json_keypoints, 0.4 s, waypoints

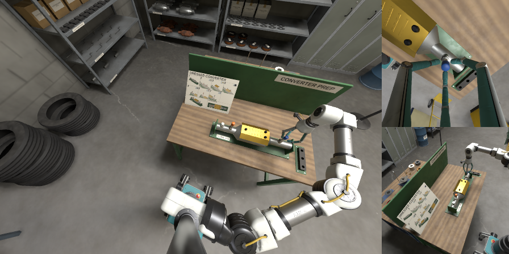R 670 -435 180, 0 0 -100, 27 -96 0, 33, tips 0 -23 199, 20 11 200, -20 11 200. Base. Camera 98 17 991, 41 19 -89, 41 -91 -1
{"arm": {"points": [669.7, -434.5, 300.3, 662.4, -409.6, 180.2, 676.8, -460.3, 180.3], "thumb": [0.0, -22.6, 199.3], "index": [19.8, 11.2, 199.5], "middle": [-20.0, 11.0, 200.0]}, "base": [0.0, 0.0, 0.000]}

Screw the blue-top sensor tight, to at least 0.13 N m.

{"arm": {"points": [669.4, -434.8, 300.0, 649.5, -428.9, 180.0, 689.8, -441.0, 180.1], "thumb": [0.0, -18.6, 199.3], "index": [15.8, 9.2, 199.5], "middle": [-14.0, 8.0, 199.0]}, "base": [-0.1, -0.8, 0.000]}
